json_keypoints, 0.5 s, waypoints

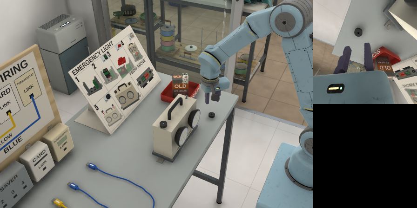R 485 -67 96, 0 1 -100, 67 74 1, 34. Camera 115 893 928, 42 -65 -64, -86 -51 -4
{"arm": {"points": [484.9, -68.7, 216.1, 467.1, -87.4, 95.8, 503.3, -47.2, 96.4]}}

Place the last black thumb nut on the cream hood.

{"arm": {"points": [479.9, -76.0, 134.0, 463.8, -96.3, 13.8, 498.2, -54.5, 14.3]}}
